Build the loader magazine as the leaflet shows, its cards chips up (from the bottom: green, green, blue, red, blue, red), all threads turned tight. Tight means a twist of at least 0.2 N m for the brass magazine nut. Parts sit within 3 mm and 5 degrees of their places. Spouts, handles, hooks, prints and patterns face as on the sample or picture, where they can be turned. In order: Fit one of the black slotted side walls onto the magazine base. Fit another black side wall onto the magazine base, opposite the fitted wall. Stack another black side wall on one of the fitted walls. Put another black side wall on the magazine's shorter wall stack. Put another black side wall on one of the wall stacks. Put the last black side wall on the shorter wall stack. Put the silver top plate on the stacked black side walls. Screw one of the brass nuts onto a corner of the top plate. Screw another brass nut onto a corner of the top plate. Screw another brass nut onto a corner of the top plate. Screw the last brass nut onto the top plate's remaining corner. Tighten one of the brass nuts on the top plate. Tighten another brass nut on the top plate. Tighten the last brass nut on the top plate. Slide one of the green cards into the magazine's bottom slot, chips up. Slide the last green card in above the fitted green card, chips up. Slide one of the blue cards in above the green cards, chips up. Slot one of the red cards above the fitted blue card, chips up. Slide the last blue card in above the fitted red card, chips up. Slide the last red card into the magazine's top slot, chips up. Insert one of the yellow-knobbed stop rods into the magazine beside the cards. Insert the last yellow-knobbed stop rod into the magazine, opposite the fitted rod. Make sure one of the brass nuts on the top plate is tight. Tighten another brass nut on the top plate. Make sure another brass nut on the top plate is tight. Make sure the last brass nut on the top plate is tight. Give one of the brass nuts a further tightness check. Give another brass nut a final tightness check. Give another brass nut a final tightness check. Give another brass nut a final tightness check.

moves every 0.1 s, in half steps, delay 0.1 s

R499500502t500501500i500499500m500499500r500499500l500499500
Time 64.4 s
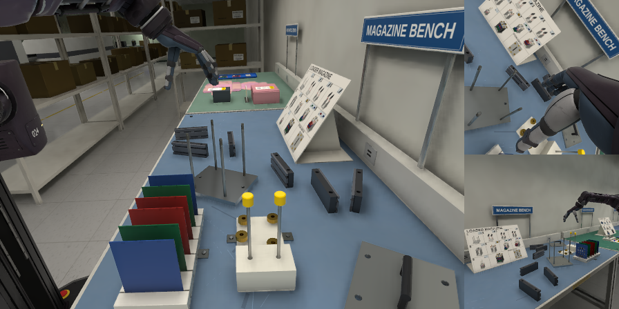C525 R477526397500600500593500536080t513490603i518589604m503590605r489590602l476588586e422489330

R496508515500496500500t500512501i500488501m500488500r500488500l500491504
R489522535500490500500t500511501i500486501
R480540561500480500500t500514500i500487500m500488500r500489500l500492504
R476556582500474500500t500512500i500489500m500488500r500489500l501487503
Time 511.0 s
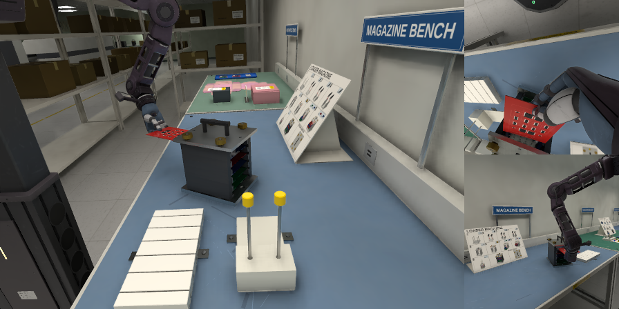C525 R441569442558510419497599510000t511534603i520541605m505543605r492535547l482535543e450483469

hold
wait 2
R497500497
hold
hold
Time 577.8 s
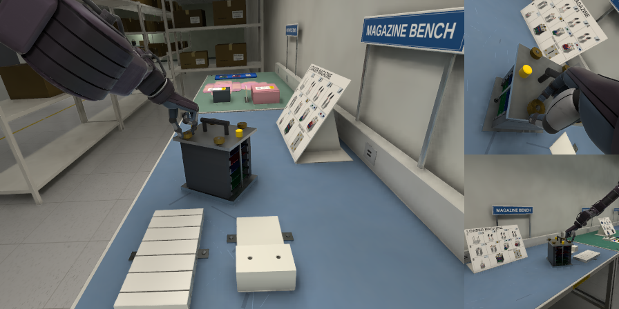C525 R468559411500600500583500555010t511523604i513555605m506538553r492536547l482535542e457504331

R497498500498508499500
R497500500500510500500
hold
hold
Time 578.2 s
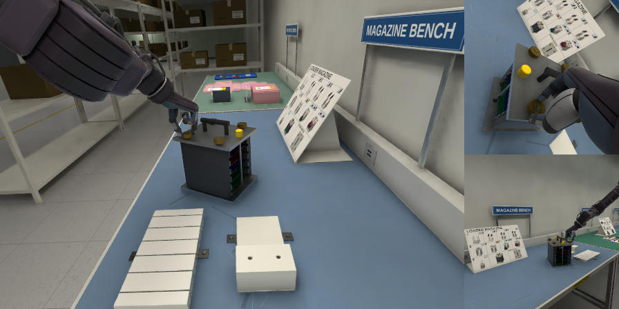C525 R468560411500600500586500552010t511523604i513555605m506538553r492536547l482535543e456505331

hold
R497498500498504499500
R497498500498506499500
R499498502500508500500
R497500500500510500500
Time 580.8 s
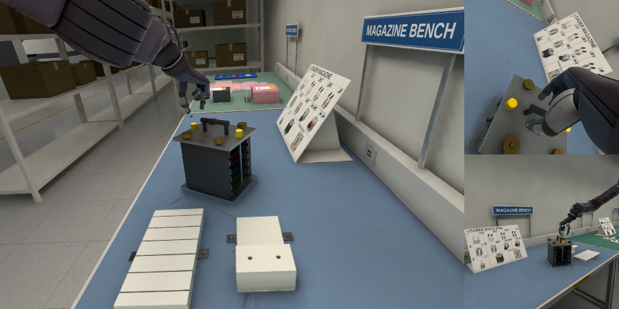C525 R477546426500600500564500577020t512516604i513562605m506537562r492534555l482533549e463494343

R532552561501474498500
R514564530501482498500
R504558508
R500540500
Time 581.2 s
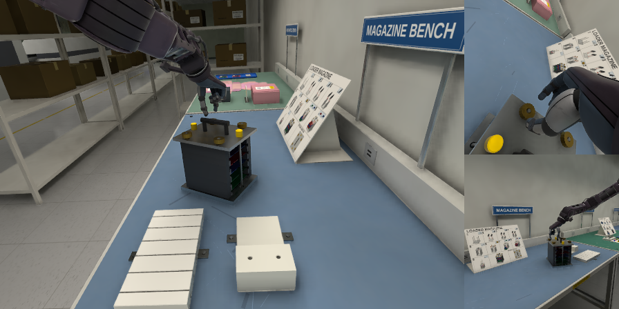C525 R483555437500600499551501586020t512516604i513562605m506537562r492534555l482532550e459494353

hold
R497506500
hold
hold
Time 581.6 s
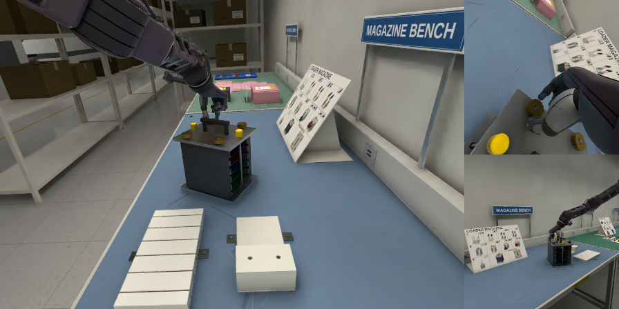C525 R483559437500600500551500586020t512516604i513562605m506537562r492534555l482532550e457495354

R494500500t500504500i499496500e504494498
hold
Rt500504500i500495500
Rt500504500i500495500
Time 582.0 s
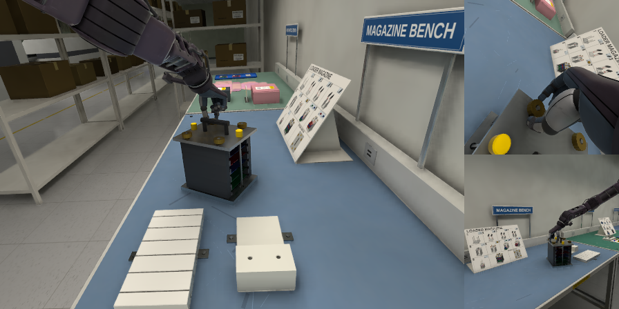C525 R483560437500600500551500586014t513520604i512558605m506537562r492534555l482532550e458494354

Ri500495500
R496498499501502498500t500502500
R496498499501510498500t501510498i502489497m500500499r500500499l501501498
R496500499500518500500t501518495i503482494m500500497r500500497
R497500500500524500500t502519494i504479492l501500498
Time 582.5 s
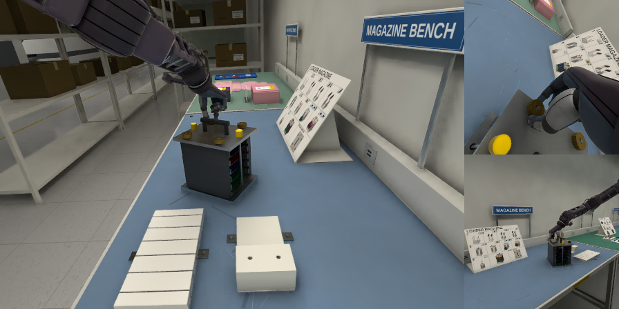C525 R483559437501600500554499584012t513521604i513556606m506537561r492534555l482533549e457495354

R496498502500524500500t502521493i503478492m500500497l500500498
R494498500500518500500i503479492m500500497r500500498l500500498
Rt504517495i503482494r500500498l500500498
Rt504511498i502488497m500500497r500500498l500500498
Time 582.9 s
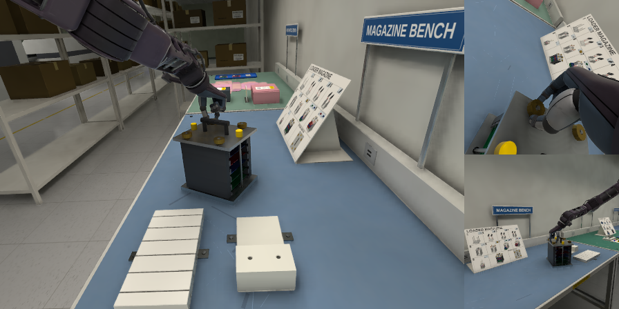C525 R483560437500600500565500576011t511522604i512555605m506537557r492534552l482533547e456496355

Rt504509498i502490497r500500498
Rm500500498r500500498l500501498
Rt503516496i502483495m500501498r499501498
Rt504522493i504477492
R497498500500502500500t504523492i504476491r500501499l500501499
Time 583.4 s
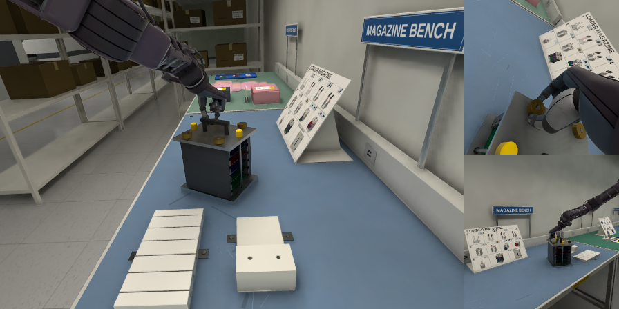C525 R483560437500600500565500576011t512522604i513556605m506537554r492535549l482534544e456496355

R497498500500508500500t504525491i503473489m500500499r500501499
R497500500500514500500t505524491i497476489l500501499
R497500500498516499500t506525490i498475488r500501499
R502500494498514499500t506528488i503472487
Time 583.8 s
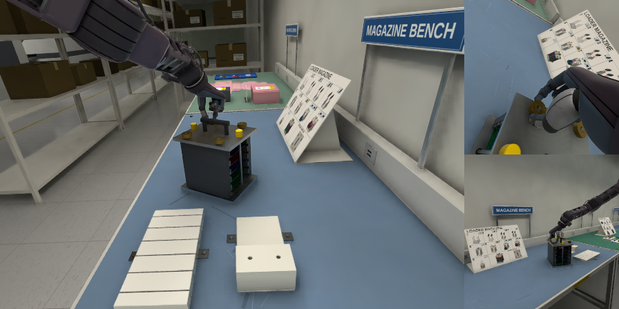C525 R482560438500600501569500572009t512523604i513554605m506538553r492536548l482535543e455496356

R505498491t505531486i506470485
Rt499526486i507469482
Rt496514492i505473483
Rt496513492i506472482
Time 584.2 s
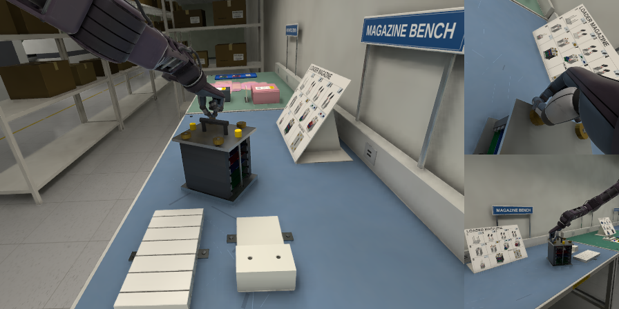C525 R482559438500600501572500569000t521546596i514544602m506537553r492536547l482535543e455496356

Rt496512493i506473483
R499494489t496512493i506473483
R499490489t495512493
Ri506474482
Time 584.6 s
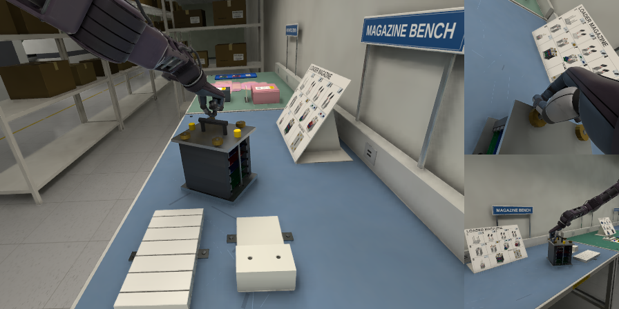C525 R482559438500600500573499569000t522547596i515542602m506537553r492536547l482535543e455496356

hold
Rt494509495i505478486m500501499r500501499l500500499
R497498497500500500500t493502500i503485492m500500498r500501498
Rt493494502i501493497m500501498l500501498
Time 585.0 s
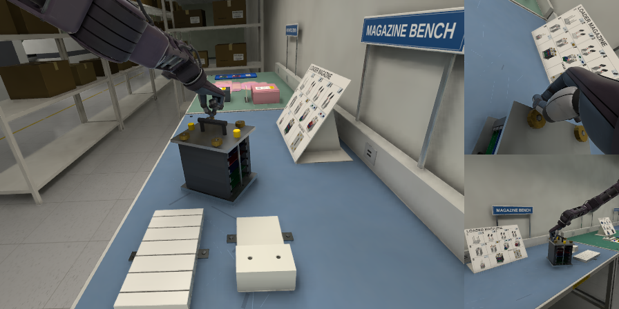C525 R482558438500600500573500569000t523547596i515541602m506538552r492537547l482535542e455496356

Rt492487505i499500501m500501498r499501498
Rt492484505i499503502m500501500r499500500l500501500
Rt493486505m500499503r500499502l501499502
R498498490t497495501i501493498m500498505r500498504l501498504
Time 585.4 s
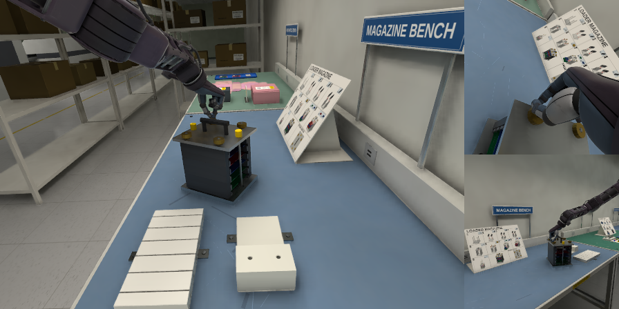C525 R482558438500600501573499569000t516535601i513550606m506539551r491537545l481536541e455496356

R500492494t499502500i501492497m500498506r500498505l501498504
R500488497t499505499i501490496
Rt499505499i502488495l500499502
Rt499504500i501495498r500500501
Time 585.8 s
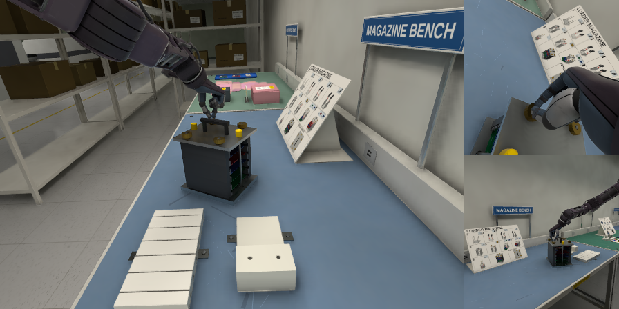C525 R483556437500600500573500569000t514534602i514543604m506536557r491535551l482534546e456496355

Rt499494503i499505502m499500503r500499503l500499503
Rt499498502i500501502m499500505r500499505l501499504
Rt499501501i500499501
R497496500i501496500r500500502
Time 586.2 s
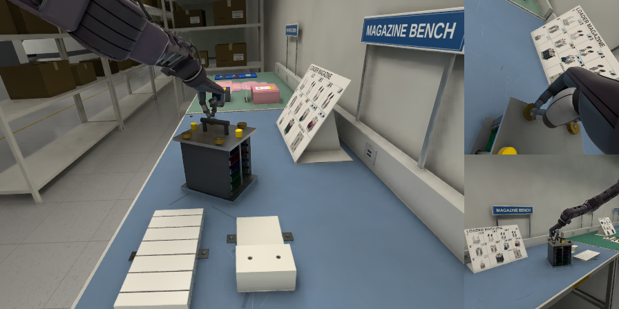C525 R482556437500600500573500569000t513531604i514545606m505536561r491534555l482533549e456495356

Rt500504500
Rt500504500
Rt501506498i501493497
Rt503520491i504478489m500500498r500500498l500500498
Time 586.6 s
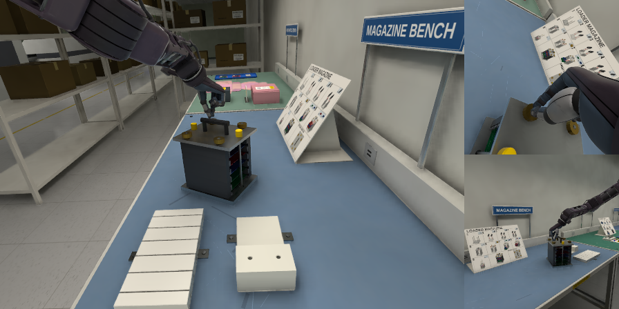C525 R482555437500600500573500569000t512535604i515542605m505536562r492534555l482532550e456495355

Rt501511496i502487495m500500497l501500498
Rt501506498i501493498
R497498497t501499499i499501500m501500500
R498500496t501488500i498512502m500500502r500500501l500500501
Rt501483500i498521501m500500503r500500502
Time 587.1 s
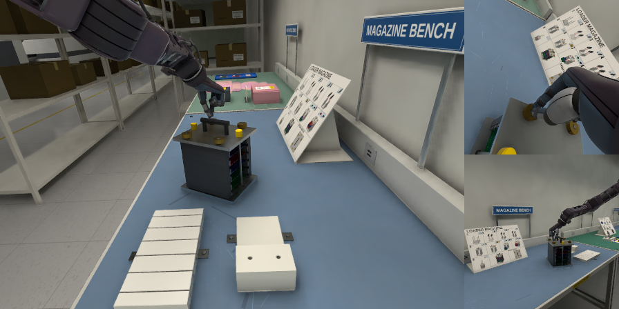C525 R483555437500600500573500569000t512531604i515542605m505536560r492534554l483532549e456495355

Ri498523501
Ri499513498l500500501
Ri499505499
hold
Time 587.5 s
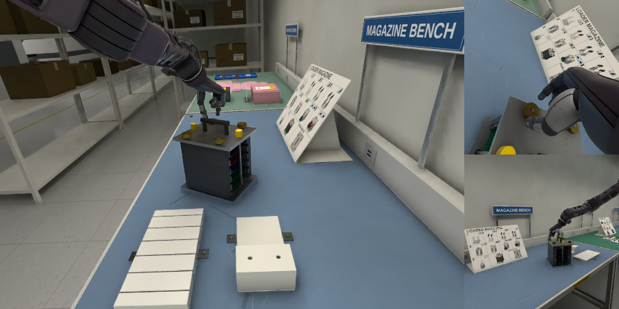C525 R483556437500600500573500569020t513516604i513563606m505536562r492534556l482532550e456496355

Ri500499500
hold
R498498499
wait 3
R496506499
R496514499
R496520499
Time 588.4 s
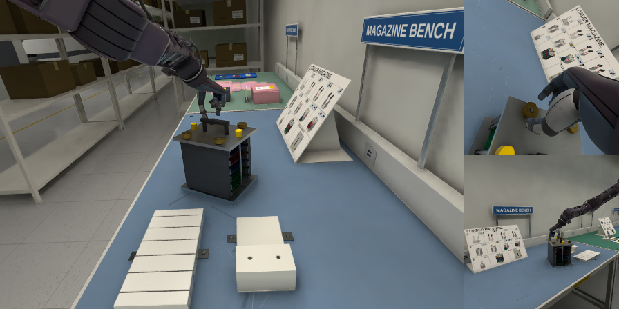C525 R483556436500600500573500569020t513516604i513562606m505536562r492534556l482532550e456496355

R497518500
R496512502
R496504502
hold
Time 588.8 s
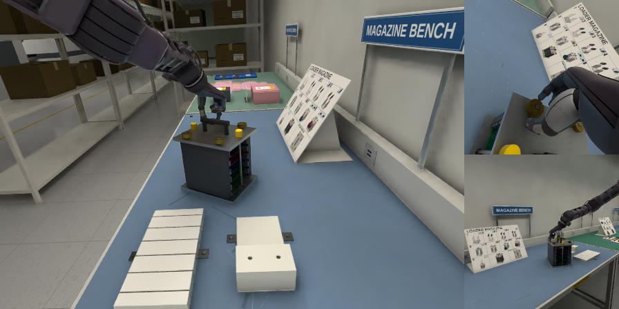C525 R483559437500600500573500569020t513516604i513562606m505536562r492534556l482532550e455497356

hold
R497498500500484500500
R497498500498470499500
R500498500498460499500
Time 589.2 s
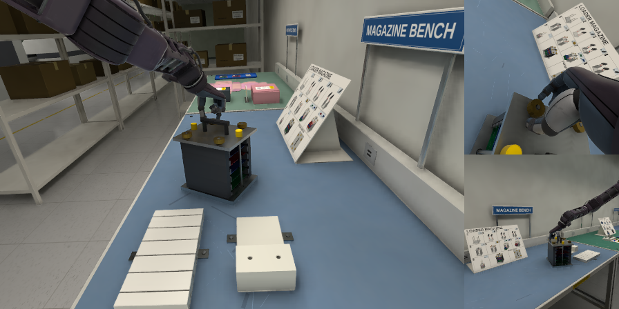C525 R483560437500600500569500573020t513516604i513562606m505536562r492534556l482532550e456496355

R497500500500460500500
R497498500500472500500
hold
hold
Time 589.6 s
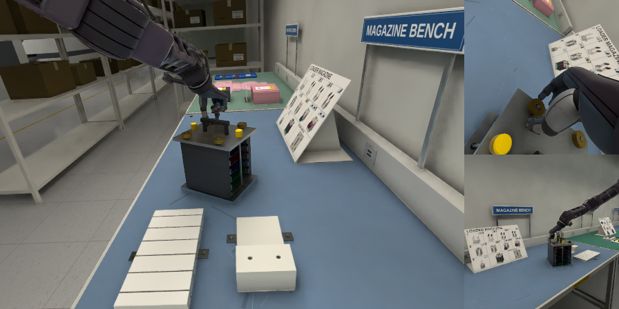C525 R483560436500600500551500586020t513516604i513562606m505536562r492534556l482532550e457495354

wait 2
Rt500501500
hold
R497500500500488500500
R497500500500468500500
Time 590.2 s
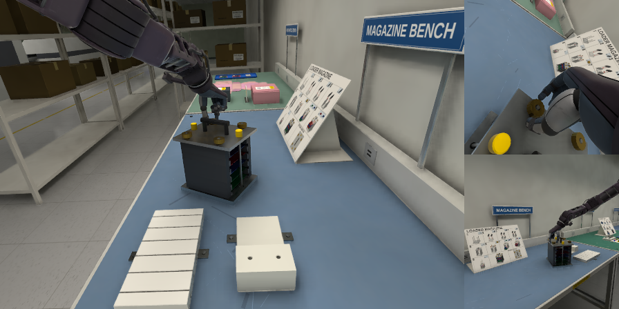C525 R483560437500600500549500587020t513517604i513562606m505536562r492534556l482532550e458495354

R498498499500450500500
R498498499500442500500
R498498499501454498500
R496498502501474498500
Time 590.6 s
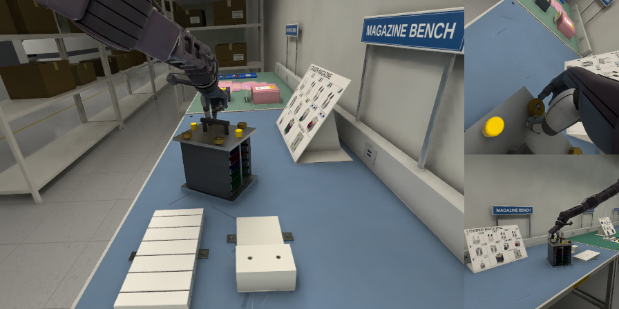C525 R483560436500600500519500598019t513517604i513562606m505536562r492534556l482532550e459492355

R496498502500490500500
hold
hold
hold
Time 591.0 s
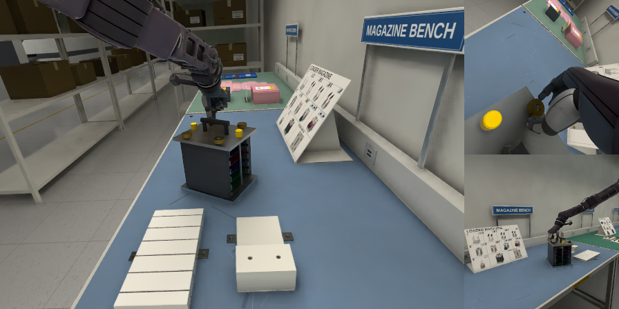C525 R483560437500600500515500599019t513517604i513562606m505536562r492534556l482532550e459492356

Rt500505500i500494500
R494498500
Ri500494500
Rt500504500i500493499
Rt500503499i500494498
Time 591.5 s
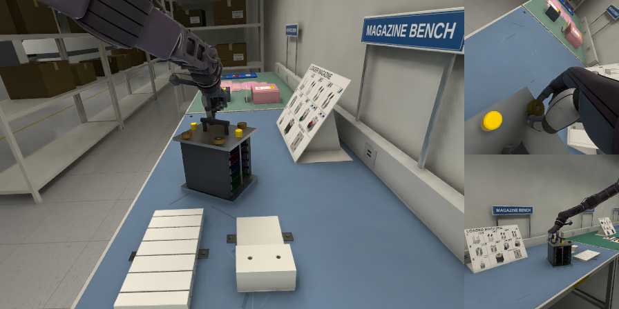C525 R483559437500600500515500599013t513521605i513557606m505536562r492534556l482532550e459492355

R496498499500502500500t501509498i502489497m500500498r500500498l500501498
R496498499500512500500t501515496i502483495m500500497l501500498
R497498497500526500500t501516496i502483495r500500497l501500498
R497500497500544500500i502483494m500500497l501500498
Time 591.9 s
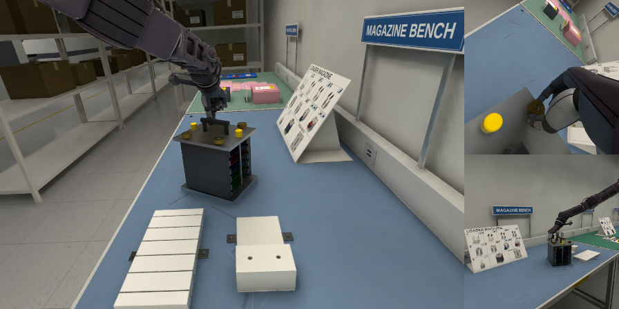C525 R483560437500600500522500598011t512522604i512556605m505537560r492534554l483533548e459492355

R497500497500554500500r500500498l500500498
R498498499501554498500t504515495m500500497r500500498l500500498
R498498499501542498500r500500498l500500498e493508502
R498498499501526498500
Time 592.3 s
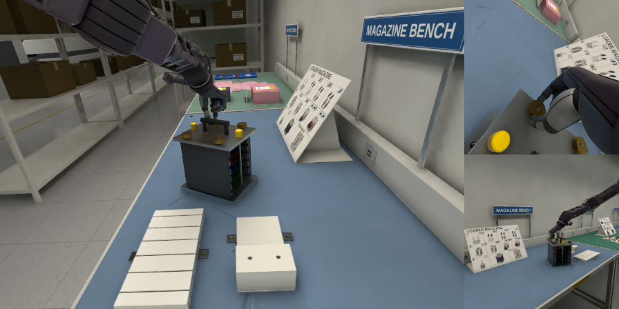C525 R483560437500600500551500586011t509522604i512555605m505537557r492533551l482533546e458494354

Rt508516496i503484495m500500498r500500498l500501498
hold
hold
Rt509525491i503475490m500501498r500501499l500501499
Rt510535483i506465481
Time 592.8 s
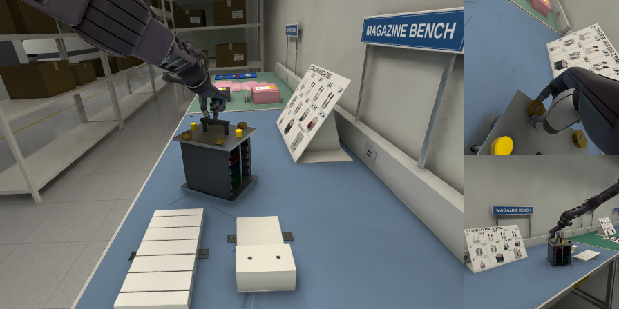C525 R483560437500600501555499583010t509523604i515555605m505537554r492534549l482534544e458494354

R496498499498506499500t510536482i505464480
R496498499500512500500t511536482i506464480r500501499
R497498497500516500500
R498498499500516500500
Rt513536481r499501499
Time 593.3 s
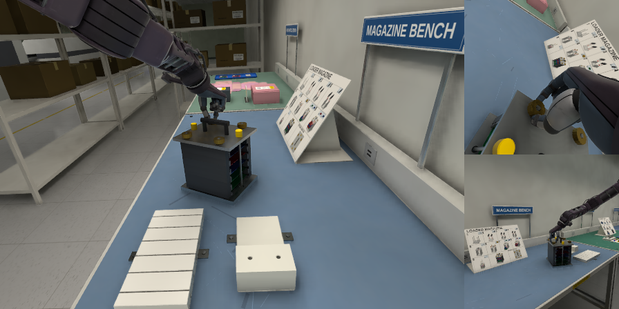C525 R482560437500600501561499579010t508524604i514555605m505538553r492535548l482535543e457495354

hold
hold
R498498499500506500500t515536481i507464480
R498498499500512500500
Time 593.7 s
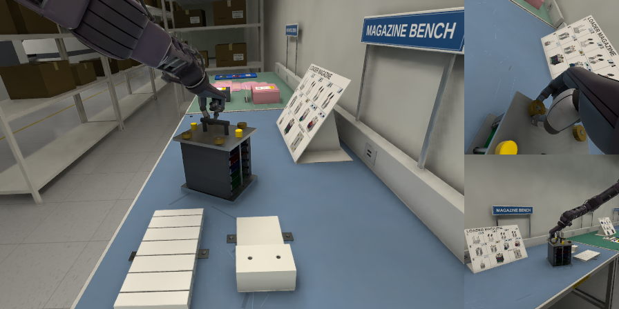C525 R482560437500600500563499578009t507524603i514555605m505538553r491536547l482535543e457495355

R498498499500514500500
R498498499500512500500
R498498499498508499500
Rt515537480
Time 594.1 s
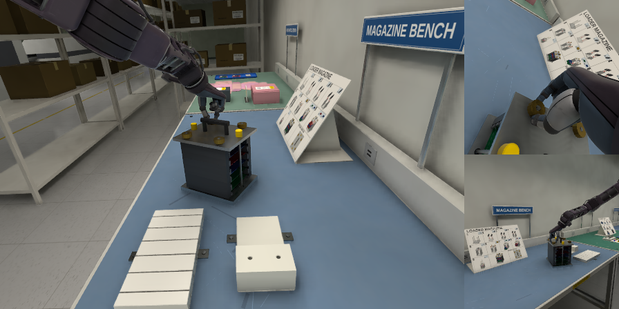C525 R483560436501600500569500573009t510524604i513555605m505538553r491536547l482535543e456496355

R490498505500502500500t511536481i508466481
hold
hold
R495498506500500500500
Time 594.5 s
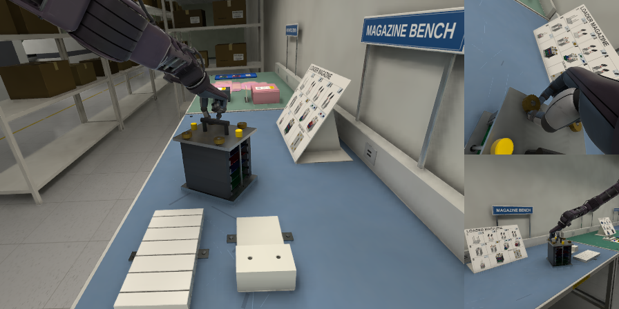C525 R484560435501600499570500571006t517526604i513552605m505538553r491536547l482535543e456496355

R495498506t505533482i507468482
hold
Rt502527484i505478486
Ri504481488
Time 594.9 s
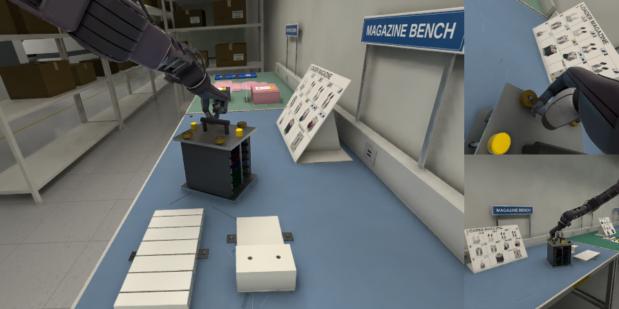C525 R485560434501600499571500571000t516534601i516537599m505538553r491536547l482535543e456496354

R488496514t502527485i504482488
Rt500517492i501493496m500500502r500500501l500500501
Rt498497500i498513504m500499503r500499506l501499505
Rt497484502i497526506m500499507r500499507l501499506
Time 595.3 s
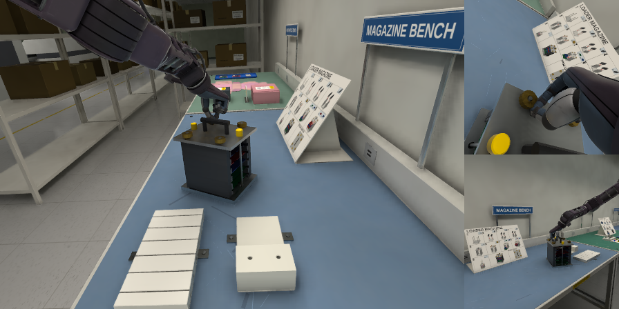C525 R485560433501600499571500571000t515530603i516538600m505537555r491535549l482534545e456496354

Rt498484502i497529506m500500505r500499506l500499505
Ri497532505m500500502r500499503l500499502
Rt500495500i497530503m500500502r500500501l500500501
Ri498522502m499499503r500500501l501500501
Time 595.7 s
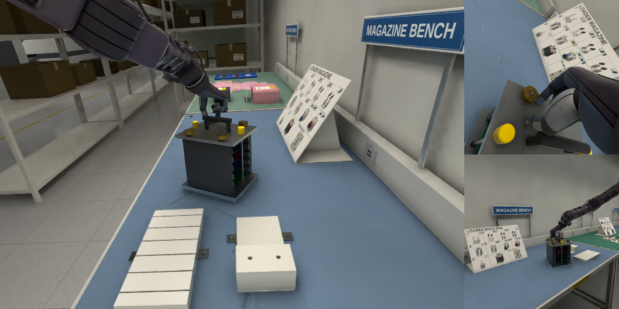C525 R484559433501600499571500571013t514518604i514551604m506537560r491534555l481533550e456496354

Rt498497500i498515502m499499502
Ri498512502
Rt497497500
Ri499511502
Rt496498500
hold
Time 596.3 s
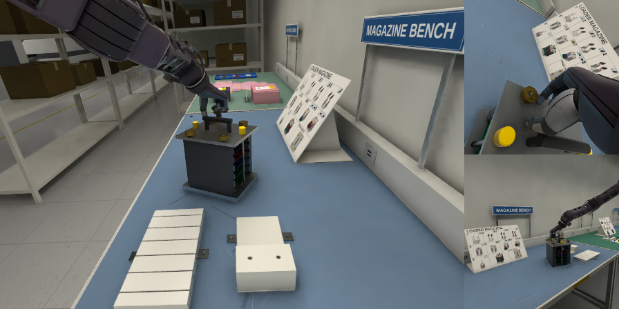C525 R485559433501600499571500570015t514516604i514551604m506536562r492534556l482533550e456496354

Rt496499500i498511502
hold
hold
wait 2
Rt501500500
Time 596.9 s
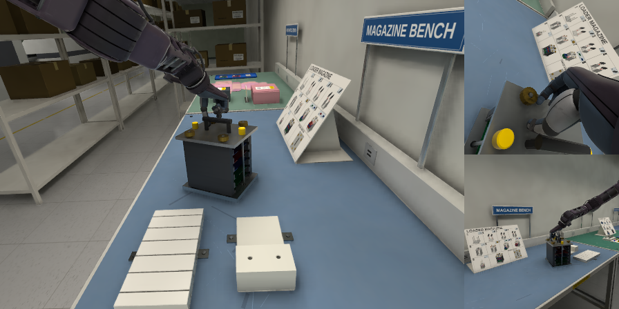C525 R485559433501600499571500571016t510516604i514553604m506536562r492534556l482533550e456496355

R496502507498498499500t502501500
hold
hold
hold
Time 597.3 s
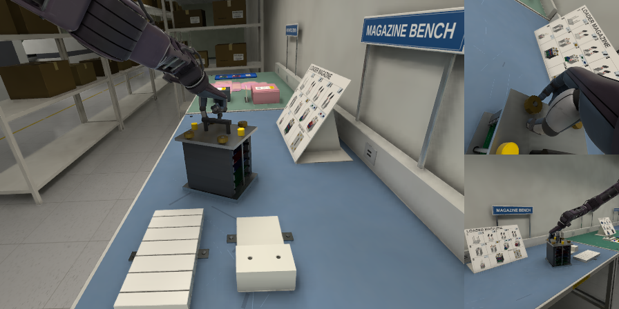C525 R484560436501600499570500572020t512516604i512562606m505536562r491534556l482533550e456496355

Rt501500500
hold
hold
Rt500501500i500499499
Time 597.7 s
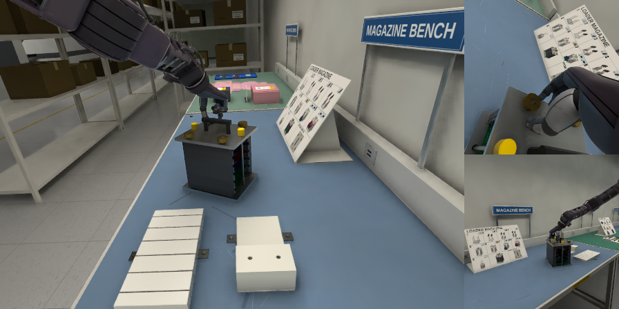C525 R484560435501600499570500572020t513516604i512562606m505536562r491534556l482533550e456496355

hold
hold
R495498503502486501500
R488498508502466501500
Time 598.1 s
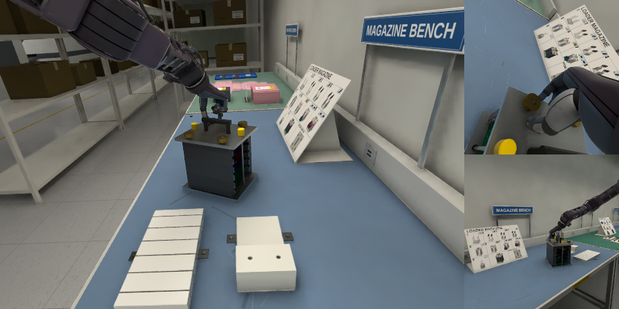C525 R484560435501600499568500573018t513517604i513561605m505536562r491534556l482533550e456496355

R487498510502444501500
R490498505500430500500
R496498502500422500500
R498496499500428500500i500500501
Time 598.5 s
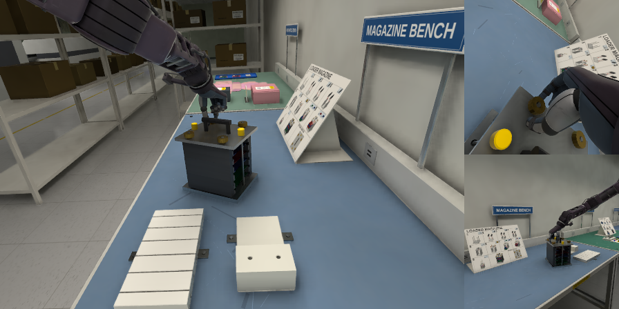C525 R482560437501600499533501595019t513517604i512562605m505536562r491534556l482533550e459492354

R497496500502440501500
R496496502502462501500
hold
hold
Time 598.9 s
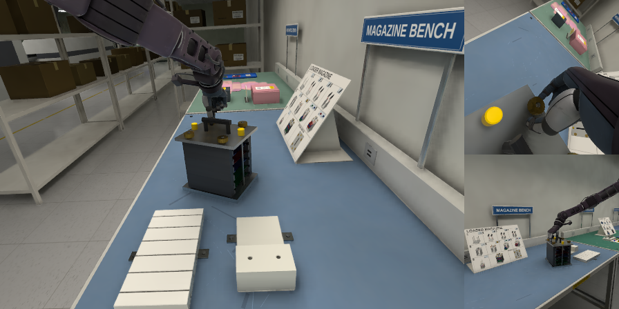C525 R483559437500600500505500600019t513517604i513562606m505536562r491534556l482533550e459491357

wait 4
R496500499
hold
hold
hold
